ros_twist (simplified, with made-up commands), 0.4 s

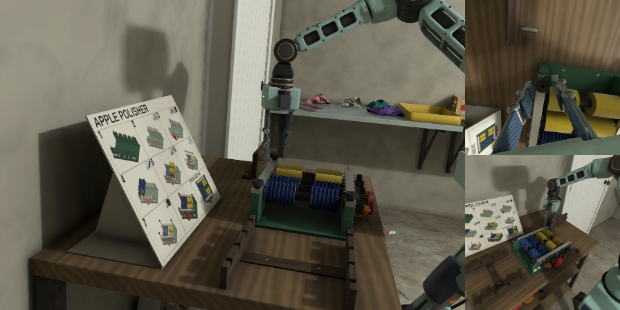R 581 -122 118, 0 0 -100, -93 -37 -1, 36. Base. Camera 473 1152 400, 17 -96 -23, -98 -20 7

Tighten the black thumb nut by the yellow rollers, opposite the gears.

twist: {linear: {x: 0.000, y: 0.000, z: 0.000}, angular: {x: -0.01, y: 0.00, z: 2.10}}
gripper: {position: 0.036}
cmd_vel: {linear: {x: 0.000, y: 0.000}, angular: {z: 0.000}}
